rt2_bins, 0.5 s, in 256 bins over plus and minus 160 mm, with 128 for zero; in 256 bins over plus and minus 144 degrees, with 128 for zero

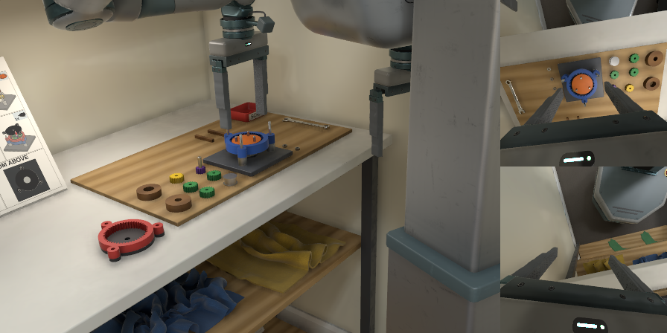R 415 -318 31, 0 0 -100, 0 100 0, 128. L 572 -24 112, -1 1 -100, -38 93 1, 102. Base. Camera -481 467 486, 83 -39 -39, -45 -89 -7

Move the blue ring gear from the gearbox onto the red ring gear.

0 128 128 128 128 128 128 0 128 128 105 128 128 128 51 128 128 128
